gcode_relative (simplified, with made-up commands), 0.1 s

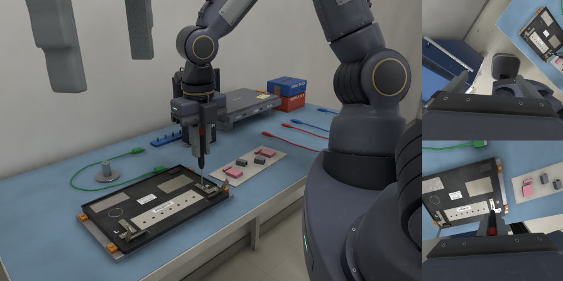R 397 -131 125, 0 0 -100, -69 -73 0, 15. L 366 255 391, 0 0 -100, 0 -100 0, 110. Base. Camera 230 501 435, 20 -89 -40, -98 -21 -2

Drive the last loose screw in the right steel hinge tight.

T1 G91 G1 X0.3 Y0.4 Z-0.1 A0.0 B0.0 C-12.5 S0.0
